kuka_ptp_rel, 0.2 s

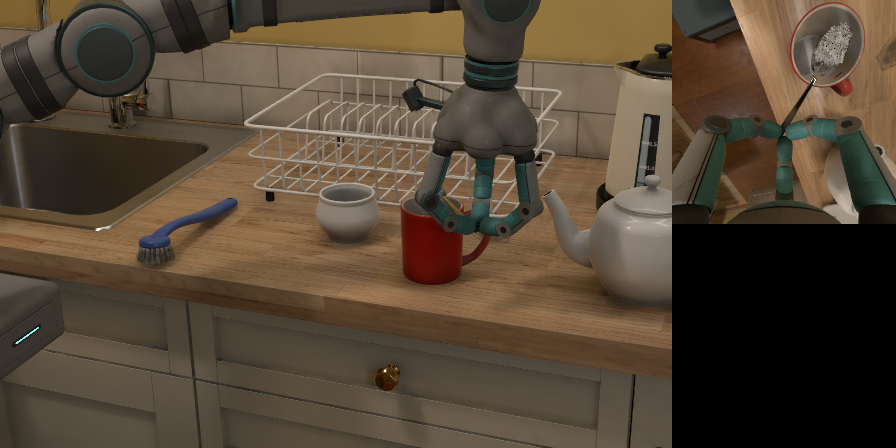R joints -29 60 -3 32 2 94 -13, 689 307 1009, -6 1 -100, 74 67 -4, 7, tips 0 -14 161, 11 7 160, -11 7 160. Camera 1008 -841 1505, -37 85 -38, 92 39 -3

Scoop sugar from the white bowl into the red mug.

PTP_REL {A1 -0.02, A2 0.07, A3 -0.05, A4 -0.10, A5 -0.35, A6 0.11, A7 0.47}
GRIP(0.0)
